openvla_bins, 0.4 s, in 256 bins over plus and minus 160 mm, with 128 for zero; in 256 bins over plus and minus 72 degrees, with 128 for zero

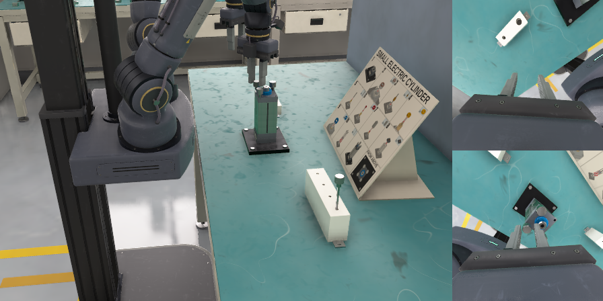R 88 -201 1386, 1 88 47, 75 30 -59, 27. L 33 -346 1584, 1 88 48, -62 38 -68, 43. Base. Camera 680, -1 -88 -48

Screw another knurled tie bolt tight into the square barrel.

128 128 128 128 127 127 23 128 128 128 128 128 128 100 128 128 128
